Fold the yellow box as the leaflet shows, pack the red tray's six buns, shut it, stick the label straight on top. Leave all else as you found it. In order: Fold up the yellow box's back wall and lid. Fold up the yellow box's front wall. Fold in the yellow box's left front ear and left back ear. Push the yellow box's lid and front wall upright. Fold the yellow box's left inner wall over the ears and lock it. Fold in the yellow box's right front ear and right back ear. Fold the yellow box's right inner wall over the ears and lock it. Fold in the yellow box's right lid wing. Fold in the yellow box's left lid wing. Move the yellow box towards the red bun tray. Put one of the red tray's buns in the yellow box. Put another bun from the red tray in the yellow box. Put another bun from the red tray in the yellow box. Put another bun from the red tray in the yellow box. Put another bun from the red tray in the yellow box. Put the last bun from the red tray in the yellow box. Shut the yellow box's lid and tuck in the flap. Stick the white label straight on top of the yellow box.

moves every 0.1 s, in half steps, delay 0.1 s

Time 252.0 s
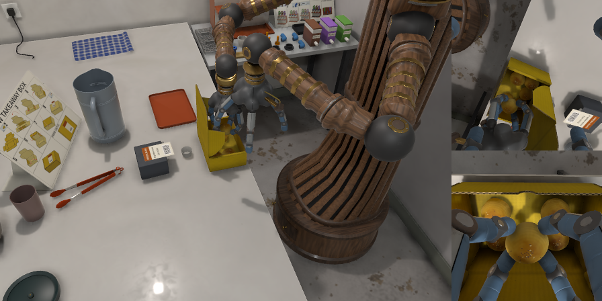C544 R499744536499600500450499413046t500468678i532500679m500533678r468500679e508675640 L520698486498600506490505401196t500609679i610500679m500390679r390500679e595646412

hold
hold
R502540501502502492500
R501578498503502484500
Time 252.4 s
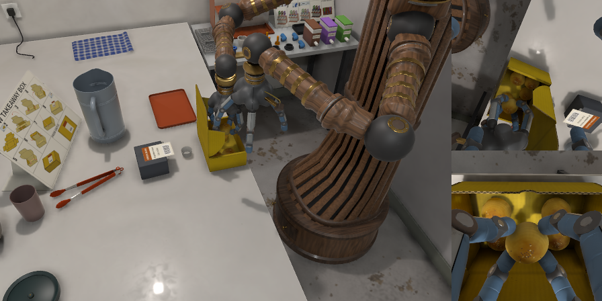C544 R499744536498600500450499413046t500468678i532500679m500533678r468500679e508675640 L520698486498600506490505401196t500609679i610500679m500390679r390500679e595646412

R502576501504502486500e514530480
R499550502501500494500e506514487
R502538501500500496500
R504534502500500496500i500500499m500501500
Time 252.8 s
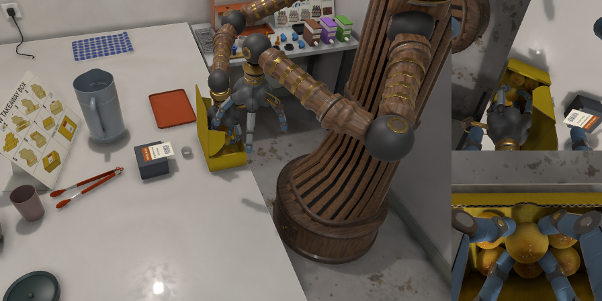C544 R499759536508600502449506414046t500468678i532500679m500533678r468500679e510681637 L520698486498600506490505401196t500609679i610500679m500390679r390500679e595646412

R501522503t500498500i502500500m500502500r498500500
Rt500494500i506500500m500505500r495500500
Rt500492501i508500501m500506501r492500500
Rm500506501r493500500
